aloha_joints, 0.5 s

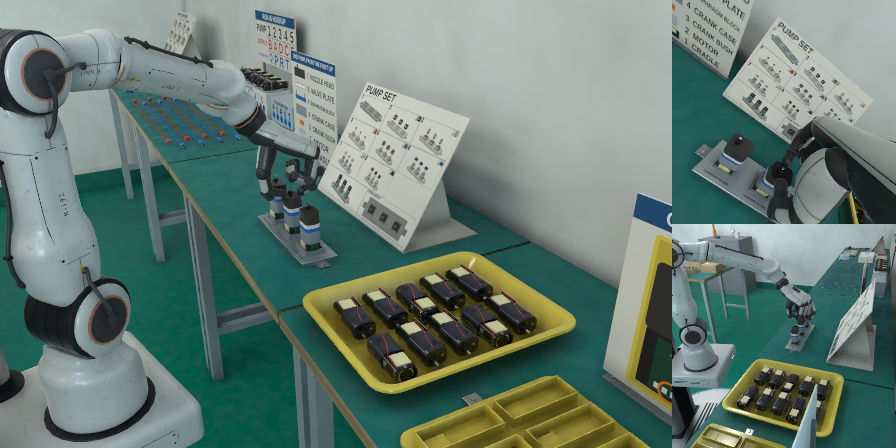R joints -23 -8 117 -48 51 43, 560 130 94, 2 -2 -100, 96 -26 2, 13, tips 25 42 154, 26 89 156, 9 64 89, -14 61 79, -31 60 72. Torso joints 308. Base. Camera -145 -846 585, 59 69 -42, 76 -65 -2
[-0.393, -0.134, 2.048, -0.832, 0.897, 0.755, 0.09, 0.025, 0.042, 0.154, 0.026, 0.089, 0.156, 0.009, 0.064, 0.089, -0.014, 0.061, 0.079, -0.031, 0.060, 0.072, 0.308, 0.000, 0.000, 0.000]

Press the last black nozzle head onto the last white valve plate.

[-0.393, -0.133, 2.055, -0.837, 0.890, 0.765, 0.00, 0.028, 0.062, 0.146, 0.029, 0.070, 0.147, 0.009, 0.064, 0.088, -0.015, 0.060, 0.079, -0.031, 0.060, 0.072, 0.308, 0.000, 0.000, 0.000]
